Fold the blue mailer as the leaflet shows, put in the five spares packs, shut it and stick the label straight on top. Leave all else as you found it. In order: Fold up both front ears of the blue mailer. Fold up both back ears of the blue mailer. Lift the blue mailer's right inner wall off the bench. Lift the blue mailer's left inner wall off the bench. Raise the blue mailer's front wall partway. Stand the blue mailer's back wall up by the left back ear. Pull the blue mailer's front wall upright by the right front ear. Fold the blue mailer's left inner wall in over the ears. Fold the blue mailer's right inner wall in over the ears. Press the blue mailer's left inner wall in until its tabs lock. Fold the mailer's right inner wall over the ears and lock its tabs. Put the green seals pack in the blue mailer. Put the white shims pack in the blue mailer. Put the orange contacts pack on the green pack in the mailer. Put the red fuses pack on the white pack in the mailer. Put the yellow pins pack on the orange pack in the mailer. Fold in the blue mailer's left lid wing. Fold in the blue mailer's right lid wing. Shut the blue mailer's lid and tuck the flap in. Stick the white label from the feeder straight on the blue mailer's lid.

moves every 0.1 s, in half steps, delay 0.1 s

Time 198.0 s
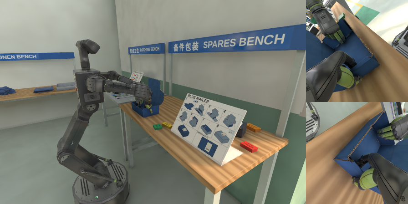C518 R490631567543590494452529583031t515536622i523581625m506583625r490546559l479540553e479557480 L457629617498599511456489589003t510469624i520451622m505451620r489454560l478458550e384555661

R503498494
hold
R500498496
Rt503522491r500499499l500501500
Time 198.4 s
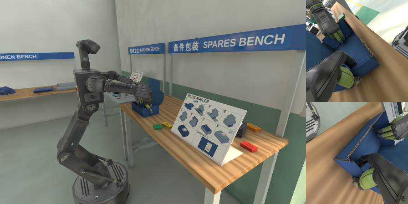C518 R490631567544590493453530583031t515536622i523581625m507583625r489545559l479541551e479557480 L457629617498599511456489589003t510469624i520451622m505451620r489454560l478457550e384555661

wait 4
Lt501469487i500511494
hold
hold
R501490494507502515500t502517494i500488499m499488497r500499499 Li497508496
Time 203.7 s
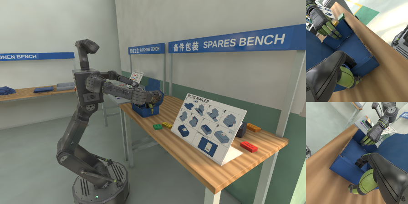C518 R488626565499599515451486586060t515509624i524584625m507585625r490540564l478539560e475564473 L457629616498599511456489589003t510469624i520451622m505451620r489454560l477457550e385555660

R500542496t500505500i500495500m500495500r500500506
R500540496r500500503
R498536496489500507500t500505500i500495500m500495500r500500502
R498532496487500507500t500504500i500495500m500495500
R498528496t500504500i500495500m500495500
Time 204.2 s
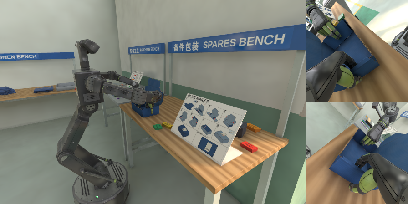C518 R488627566499599513451488586049t515515624i524578625m506579625r490541561l478539560e476563474 L457629616498599511456489589003t510469624i520451622m505451620r489454560l477457550e385555660

Rt500504500i500495500m500495500
Rt500504500i500495500m500495500
R501528494t500504500i500495500m500495500
Rt500504500i500496500m500495500
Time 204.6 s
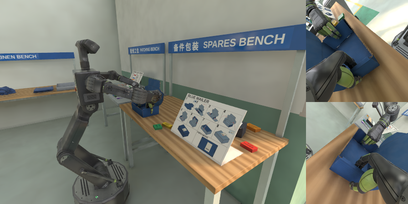C518 R488627566499599512451489586038t515519624i524572625m506572625r490541561l478539560e476563474 L457629616498599511456489589003t510469624i520451622m505451620r489454560l477457550e385555661

Rt500504500i500495500m500495500
Rt500504500i500501500m500495500
Rt500504500i500501500m500495500
Rt500504500i500502500m500499500
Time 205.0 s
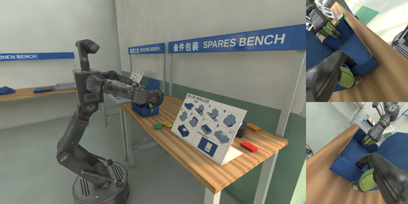C518 R488627566499599512451489586030t515524624i524571625m506567625r490541561l478539560e476563474 L457629616498599511456489589003t510469624i520451622m505451620r489454560l477457550e385555661

Rt500505500m500501500 Lt502470488
Rt500505500
Rt500505500
Rt500504500
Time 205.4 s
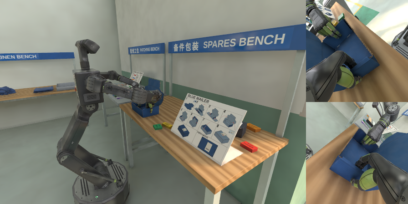C518 R488627566499599512451489586025t515530624i524571625m507568626r490541561l478539560e476563474 L457629616498599511456489589003t510469624i520451622m505451620r489454560l477457550e385555661

Rt500504500
Rt500503499i500498500m500498499
Rt501515495i499492498m499492497r500499503l501501498
Rt503527489i498486497m499486495r500500501
R501526494494500505500t504531486i498486496m499485494r500501498l501501497
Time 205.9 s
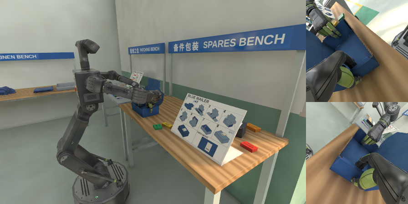C518 R488627565499599512450489586015t515533624i523563624m506562623r490542560l479539558e476563474 L457629616498599511456489589003t510469624i520451622m505451620r489454560l477457550e385555661

R498522496r500501498
R498520496494502503500t504531486i499492497m500490496l501500498
R498516496r500499499l500500498
R498514498l500500498
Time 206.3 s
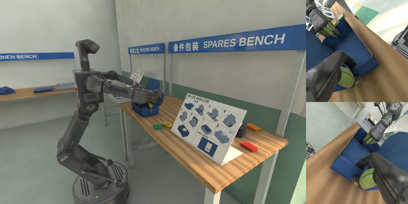C518 R488627565500600509450492586010t516535623i522560623m506559623r490545558l479540556e476563475 L457629616498599511456489589003t510469624i520451622m505451620r489454560l477457550e385555661

R498514498498502504500l500500498
R498512498r500499499l500501498
R498510498498502504500l500501498
R498508500
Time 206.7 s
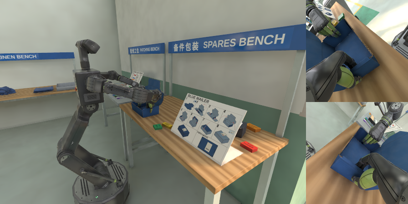C518 R488627565500600508450493586009t516535623i522560623m506559623r490545558l478541553e476562475 L457629616498599511456489589003t510469624i520451622m505451620r489454560l477457550e385555661

R498506500498502502500l500501498
R498504500
R498502500498502502500
R498500500498502502500
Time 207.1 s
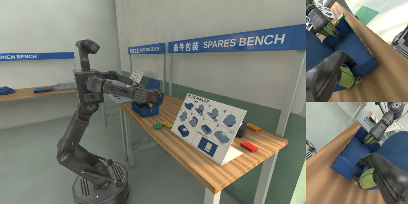C518 R488627565501600507450494586007t516536623i522559623m506558622r490545558l478541552e477562475 L457629616498599511456489589003t510469624i520451622m505451620r489454560l477457550e384555661

R496500500498502502500t503529486r500499499 Lt501470488i500513493
Rt503531486i499491498m499489496
R498500500
Li499512494
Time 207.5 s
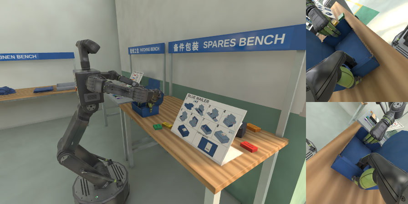C518 R488627565501600506450495586006t516537624i522558623m506557623r489545557l478541551e477562476 L457629617498599511456489589003t510469624i521451622m505451620r489454560l477457550e384555661

Rt503531485
hold
R498502500t503527487i500495498m500492496 Li502514492
R498508500t503525489i500496498m500493497
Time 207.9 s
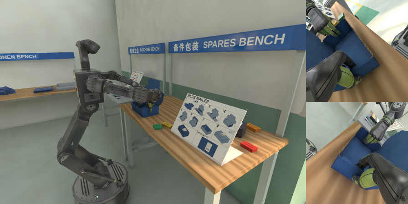C518 R488627565501600506450495586005t516537624i522557623m506557623r489545557l478541551e477561476 L457629617498599511456489589003t509469624i518451622m505451620r489454560l477457550e384555661

R498514500t502524490i500497498m500494497
R498522500500502504500t502523491i500498499m499495498 Li499512493
R498528500t502522491r500499499
R498534498497502506500t502522491m500496498 Li498510494
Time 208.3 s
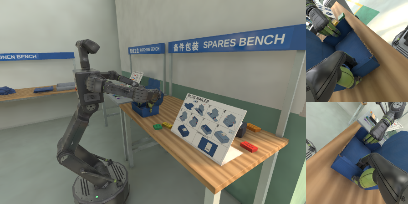C518 R488627565502600507450495586005t516536624i523557623m506556623r490545557l478541551e477562476 L457629617498599511456489589003t510470624i524451621m505451620r489454560l478457550e384555661

R498538498t502522491 Lt500469488i497508496
hold
Rt501522492m500497499 Li498511494
Ri500499500r500499500
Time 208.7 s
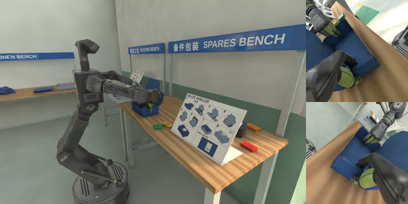C518 R488627566502600507450495586005t516535624i523556623m506555622r490544556l478541551e477562476 L457629617498599511456489589003t509470624i522451622m505451620r489454560l477457550e385555661

hold
R498532496t501513496m500499500 L496510504t501481494i502509496m500502499
R498522496495502508500t500502499i500500499r500500501 L496504504t500497499i502502499m500501500r501500500l500500501
R498510496t500498500i500502500m500502500r500500501 L496496504t500502500i501498500m500498500r500500501
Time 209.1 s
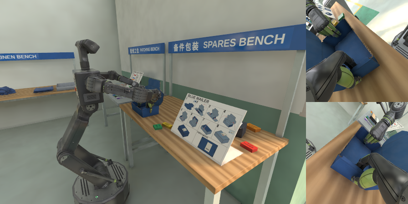C518 R488627566502600506450496586006t516535624i523556623m507556623r490544556l478541551e477562476 L457629617498599511456489589004t509470624i521451622m505451620r489454560l477457550e385555661

R498498496496502506500t500496500i500504500m500504500r500500501 L494490503t500504500i500496500m500496500r499500500
R498490496t500490500i500509502m500509501r500499502l500499501 L494488501t501507499i501491501m500490501r500501500
R496488496498502502500t500490500i501510502m500512502r500496504l501499504 L496490502t504508500i502483503m500483503r500502500l501501503
R496490498t499493500m500509502r500498505l500499503 Lt504504500i503480503m501481504r501504503l502503505
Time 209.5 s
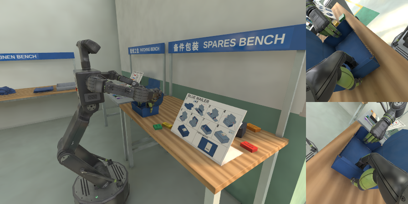C518 R488626565500600504450497587020t516528624i523563624m507563623r490544557l478541552e477561476 L457628617497599510456490589018t510475624i521442623m505443621r489454561l477457551e384554661

Ri500504501m500505501r500498506l501499505 Lt504500501i504482502m501488503r501506506l502503506
R498496500i500502501m500502501r500499505l501499504 Li504488501m501497502r501505506l501501503
Ri500502501l501499504 Li501500500r501504505l500500503
Rr500500502 Lt501499500i499507500l500500502
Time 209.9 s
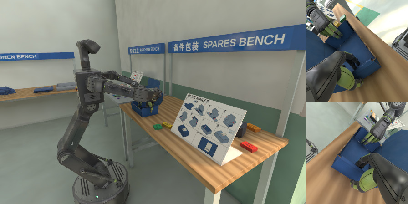C518 R488625565500600504451497587032t515523624i524571626m507571625r490540565l479539558e477561476 L457627617498600510456490589037t514477625i525422626m506429625r490460566l479460557e383554662

Rr500500502 Lt501495499i498501499r500500501l500501502
Rl500500501 Lt501490498i499500500m500502499r500499498l501500500
Ri500499500m499499500 Lt501488498i499500500m500504499r500500497l501500497
Lm500504498r500500497
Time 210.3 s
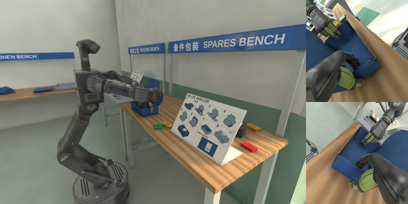C518 R488625565500600504451497587033t515523624i524571626m506571625r490540566l478539559e477561476 L457628617498599510456490589032t515475624i523425625m506430625r490459566l479460558e383554661

Lt501488498i500503500r500500497
Ri500498499 Lt501490498i500501500m500501499l500500498
Lt501493499i500499500m500499501r500500497l500500498
Rm500498500 Lt501496499i500497500m500498501r500500497l500500498
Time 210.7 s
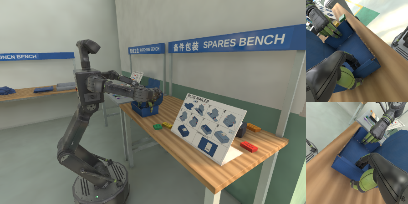C518 R488625565500600504451497587032t515523624i524571625m506571626r490540566l478539560e477561476 L457628617497599510456490589029t515474624i523427625m506432624r490458564l479460555e383554661

R498500498502500500500 L498496502494498496500t501497499m500498501l500499499
R498500498506500503500r501499501 L497492506487496493500t500498499i501497500r500500497l500499500
R498500498506500503500i500498500m501498499 L497490510483494491500i500499500r500501498l500500501
L497488514483492491500t500493499i500501500m500502499
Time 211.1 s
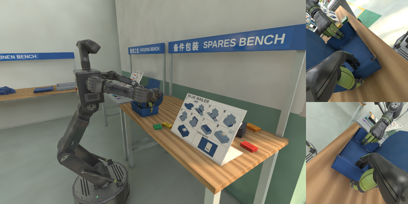C518 R488625565499600507451493587032t515523624i524571625m506571626r491540567l479539560e476562475 L457627617501600503454498589035t515477624i524424625m506429625r490457562l479460554e380556663

R498504498 L497492512487494491500t501488498i500503500m500504499r500501498l500500499
R500508498e503498508 L497498510489494493500t501484497i500504499m500505498r500500497
R500514496i499496499r499500500 L497508508t501485497r500499498l501499498
R500522496 L497516508t501486497i500501500m500503499r500499498l501499498
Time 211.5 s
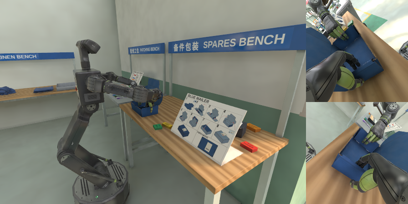C518 R488625566499600508451493587033t515523624i524571626m507571626r491540566l479539560e477561475 L457626618505600496452506587033t515477625i523428624m506430625r490455561l478460553e377559664

R501530494 L497524506t501488497i500499500l500499498
R501538494r500500501 L499532506496498500500m500502500
R501540494m499498499r500500502 L497534506t501488498
R501538492 Lt501485497i500501500m500502499r500501499
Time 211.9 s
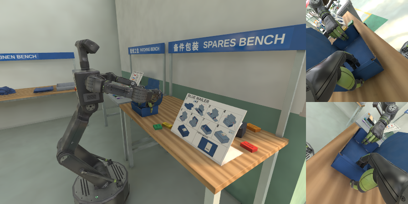C518 R488626566501599510451492587031t515523624i523569625m507569625r490540563l478539560e476562475 L457627618506600497452506588033t515478624i523427625m506432624r490454559l478459551e377560663

Lt501481496i500502500m500503499
Rr500500504 Ll500499500
Rt500502500i500499500m500500501 Li500502500r500502499
Rt500505500i500501500m500501500r500500503 Lt502471492i499506499m499507498
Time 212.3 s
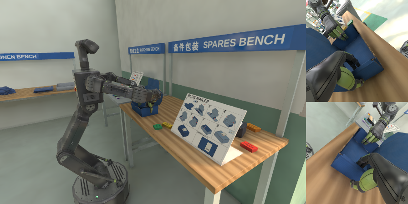C518 R488626566501599510451491586031t515523624i523569625m506569625r490541563l478539560e476562475 L457627618507600498452505588032t515478624i523429624m506433624r490454559l478458551e377560663

R501536492491500507500t500505500m500501500 Lt503463487i499510498m499511496
Rt500505500
Rt500504500i500501500r500499503 Lt503463487
Rt500504500
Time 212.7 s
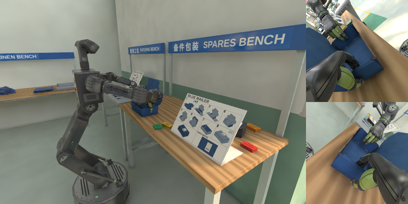C518 R488626566501599510450491586026t515529624i524571625m506571625r490541563l478539560e476562475 L457627618506600499453504588022t515477624i522438623m505440622r489454559l478458551e378559663

R501536492t500504500m500501500
Rt500504500
Rt500504500
Rt500504500
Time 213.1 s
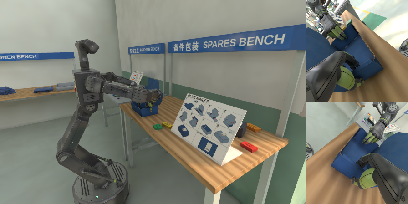C518 R488626566501599510450491586023t515534624i524572625m506572625r490541563l478539560e476562475 L457627618506600500453503588022t515476624i522439623m505440622r489454559l478458551e378559663

Rt500504500
Rt499504500i500501500
Rt499504500
Rt500504500
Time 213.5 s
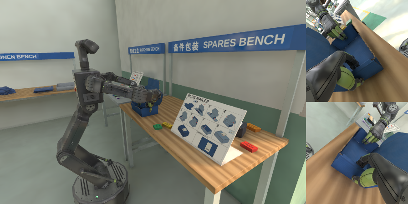C518 R488626566501599510450491586018t515539625i524573625m506572625r490541563l478539560e476562475 L457627618506600500453503588022t515476624i522439623m505440622r489454559l478458551e378559663

Rt500504500
Rt501503499i500498500m500498500
Rt502515493i499492499m500492498r500499501l501500498
Rt503526486i499486497m500486495r500500498
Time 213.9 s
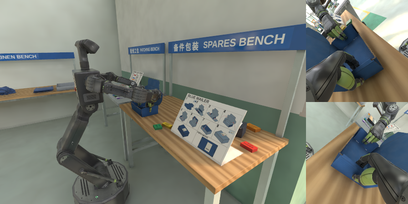C518 R488626566501599510450491586014t515542624i523571625m506571625r490541563l479539559e476562475 L457627618506600500453503588022t515476624i522439623m505440622r489454559l478458551e378559663

Rt504529484i498485496m499485495r500501498l501500497
Rt504530484i499487496m499487495r500501498
Rr500500498l501500497
Rr500500499
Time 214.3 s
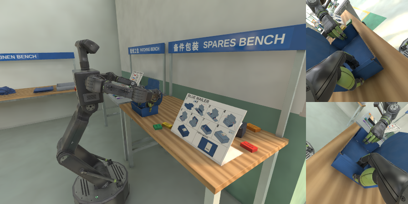C518 R488626566501600509450492586007t515543623i523566624m506565624r489546560l479539555e477562476 L457627618506600500453503588022t515476624i522439623m505440622r489454559l478458551e378559663

Rr500499499l500500498
Rl500500498
hold
L495526508
R501528492l500501499 L497524508
R501526492 L497522508490494501500r500501499
R501524492494502505500 L497520508
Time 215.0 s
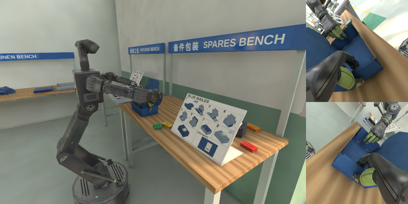C518 R488626566501600509450493586007t515543623i523566624m506565624r489546560l479540553e477562476 L457627618506600500453503588021t515476624i522439623m505440622r489454559l478458551e378559663

R501520492 L497518508
R501518492l500501499 L497516506
R501516492 L497514506r500502499e494508501
R501514492 L497512506492496501500e494506501
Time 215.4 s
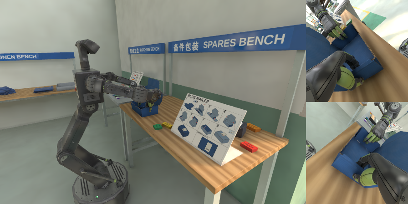C518 R488626566501600507449494586006t515544623i523566624m506565624r489546560l479541552e477562476 L457627618505600500453503588021t515475624i522439623m505440622r489454560l478458551e378558664

R501510492496504504500 L497510506
R501508492 L497506506
hold
hold
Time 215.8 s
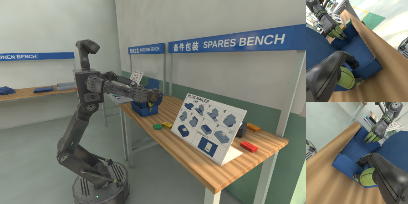C518 R488626566501600506450495586006t515544623i523566624m506565624r489546560l479541552e477561476 L457627619505600500453502588020t515475624i522439623m505440622r489454560l478458551e378558664

hold
R498502496 L497496506t502477493m500503499r500501500
R496496500 L495486510t500494499m500501500r500501500
R492496505 L493482513490494499500t500502500i500498500m500499500r500500499
R489500507r500499499l500501499 L489484517490494497500t500504500i500496500m500497500r500500499
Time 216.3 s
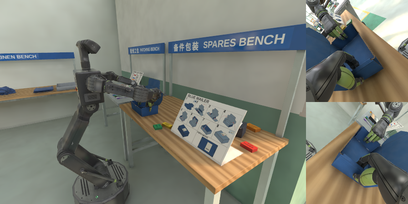C518 R487625567500600506450495587006t515545623i524566624m506565624r489546559l479541552e477561476 L457625620504600498452504588023t515477625i522438623m506439622r489453561l478458551e376557664

R492508503 L487492515492496497500t500507499i500492501m500493500r500501500l500500501
R496514500 Lt500506500i501489502m500490502r501504503l501502503
R498516498 L498498502t500503500i501490502m501489502r500503502l501503504
R500518498 Li501496501m501490502r500504504l500501504
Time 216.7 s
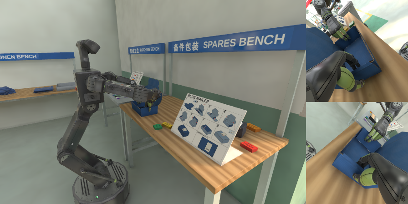C518 R486626568501600506450495587006t515544623i523566624m505565623r489545558l478542551e477562477 L455624622505600495451507587040t515482624i523427625m506428624r490456562l479460554e374558665

L502510500t500498500m501493502r500501501l500500503
Rr500499499 L500518500r500501501l500500503
L500524500i500501501m500503500r500501502
L498532502m500505499l500500502
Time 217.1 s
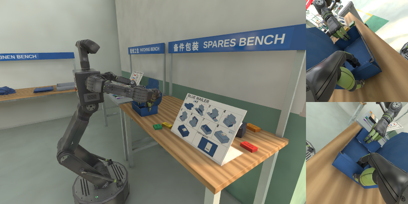C518 R486626568501600507450495587006t515544623i523566624m506565623r489545558l478542551e477562477 L456625621506600495451508587042t515481624i524426625m507421626r490457561l478460557e374559665

L496538504
L494542505r500502506l501500501
L494540505r501502509
L491538507r501503510
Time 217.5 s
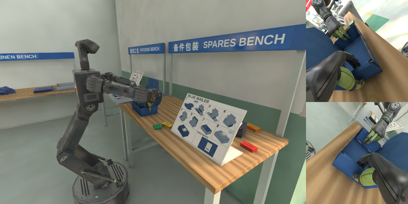C518 R486626568501600507450495587006t515544623i523566624m506565623r489546558l478542551e477562477 L457626621509600496451507587040t515481624i524426626m507426625r490458557l479460559e374560665

Lr500503512l500501501
Lr500503513
L491534507t500506500i500494500m499495501r500502514
L494522505t500509500i500489499m499490500r500502515
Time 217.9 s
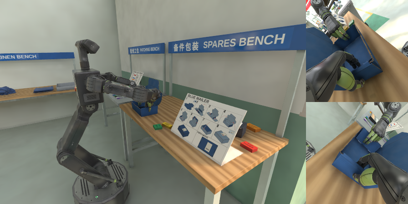C518 R486626568501600507450495587006t515544623i523566624m506565623r489546558l478542551e477562477 L457626621509600497451507587042t515481624i524425626m506425625r490459558l478461560e374560665

L496508504i500489499m499489500r500501515e504500498
L497500506494502505500i500495500m500492500r500501515e500498500
L499496508492504503500i500501500m500498500r499499515
L499498514490506501500i500502500m501502500r499498513
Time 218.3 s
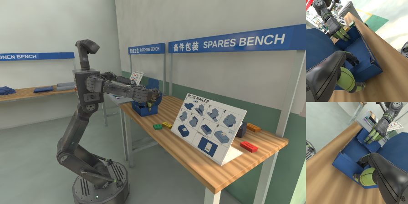C518 R486626568501600507450495587006t516544623i523565624m506564623r489545558l478542551e477562477 L456624622508600495453508588060t515489624i524415625m506414625r490462570l478461560e374558665

L496504520488508499500r499498510
L494508518490506499500i500501500m500502500r500498507
Lr500499504
R500518496 L497522508i500502500m500502500r500500501
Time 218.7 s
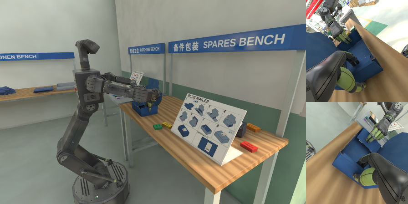C518 R486626568501600507450495587006t516544623i523566624m506564623r489545558l478542551e477562477 L456622623510599489457514589059t515490624i524416625m506416625r490459578l478461560e373561665

L499530506r500500499
L497538508r500501498
L497544510m500501500r500501498
L495550512r500502499
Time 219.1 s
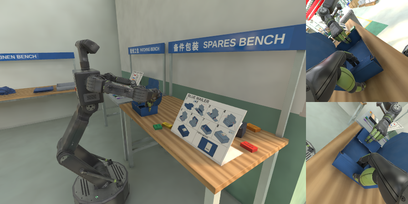C518 R486626568501600507450495587005t516544623i523566624m506564623r489546558l478542551e477562477 L457624622511599489458515589057t515490624i524417625m506417625r490458569l478461560e373562665

L493554515r501502501
L491550517r501502503
R502502504500500500500 L501498506498500500500i500501501r501503503
hold
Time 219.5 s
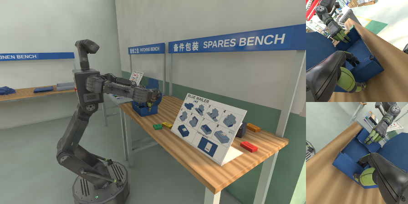C518 R486626568502600507449495586004t516545623i523565624m506563623r489546559l478542551e477562477 L458625622512599491459513590057t515490624i524417625m506418625r490457566l478461560e374562664

Lr500505502
Lm500499500r500502500
hold
Li500500499
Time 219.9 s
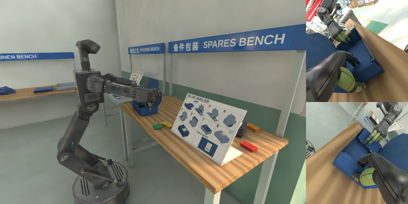C518 R487626569502600507449495586004t516545623i523565624m505563623r489545558l478542551e477562477 L458624622513599489458515590057t515490624i524418626m506417625r490461566l478461560e374563664

R498504498 L492504501t500498500m500502500r500499500
R498512498 L492496505498500504500t500492499i500503499m500504499r500499498l501499499
R498518498 L491494511494500503500t500492500l501499498
R498522496 L492498519490498503500t500493499i500504500m500505499r500500497l501500497
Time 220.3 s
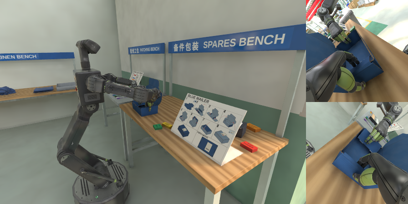C518 R487626569503600508450495586004t516545623i523564624m506563623r489545558l478542551e477562477 L457624623511599487458516589049t515484624i524419625m506419625r490459565l479461559e373563664

R498524496 L492504519490500503500t500503500i500501500m500500501r500501501l500500501
L495510516494500501500m500500501
R498524496 L497516510496500502500r500500503l500500502
L497522508r500500503
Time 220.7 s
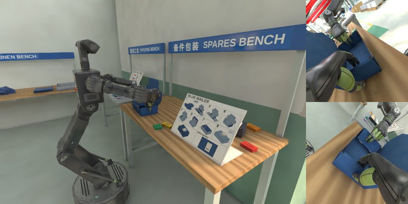C518 R487626569503600508450495586003t516545623i523564624m506563623r489546558l478542551e477563478 L456623625511598482458521588052t515486624i524419625m506418626r490459564l479461559e372565664

L497530508i500502501
L497536508m500502500
L497542508e506510495
L497548508i499502500r500502505
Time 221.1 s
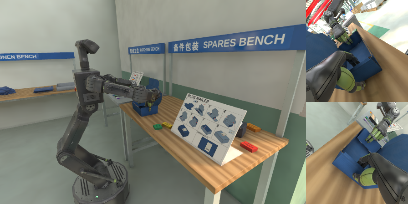C518 R487626569503600508450495586003t516545623i523565624m506563623r489546558l478542551e477563478 L457624625513597482459522588052t515487624i524419626m506419626r490458563l479461559e372565664

L495550510m500502499
L495550510r500503507
Lr500503508
hold
